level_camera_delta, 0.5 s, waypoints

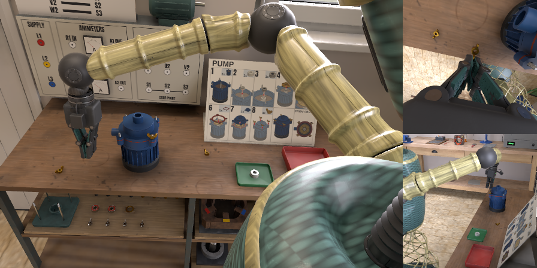R -281 571 629, 0 99 -14, 100 0 -5, 2. Base. Camera 693, 5 62 79, 100 -7 0

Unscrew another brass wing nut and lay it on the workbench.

R483592490501464501498 B500500500
